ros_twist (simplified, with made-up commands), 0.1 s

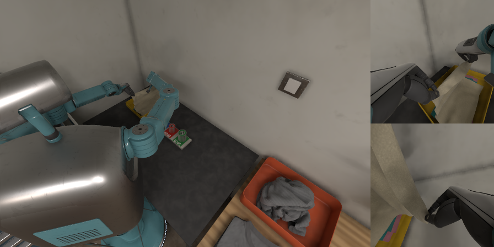R 757 -350 135, 35 -45 -82, 91 39 17, 0, tips 15 39 124, 17 53 125, 6 44 67. L 643 -168 152, 9 -51 -86, -99 -13 -3, 0, tips 15 -39 123, 16 -54 124, 7 -45 63. Base. Camera -302 -305 903, 63 -15 -76, -22 -98 1

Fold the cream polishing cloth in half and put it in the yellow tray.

right_twist: {linear: {x: 0.031, y: 0.025, z: -0.034}, angular: {x: -0.06, y: -0.12, z: -0.11}}
right_gripper: {position: 0.000}
right_thumb: {thumb_x: 0.000, thumb_y: 0.000, thumb_z: 0.000}
right_index: {index_x: 0.000, index_y: 0.000, index_z: 0.000}
right_middle: {middle_x: 0.000, middle_y: 0.000, middle_z: 0.000}
left_twist: {linear: {x: 0.028, y: 0.024, z: -0.029}, angular: {x: 0.00, y: 0.00, z: 0.00}}
left_gripper: {position: 0.000}
left_thumb: {thumb_x: 0.000, thumb_y: 0.000, thumb_z: 0.000}
left_index: {index_x: 0.000, index_y: 0.000, index_z: 0.000}
left_middle: {middle_x: 0.000, middle_y: 0.000, middle_z: 0.000}
cmd_vel: {linear: {x: 0.000, y: 0.000}, angular: {z: 0.00}}
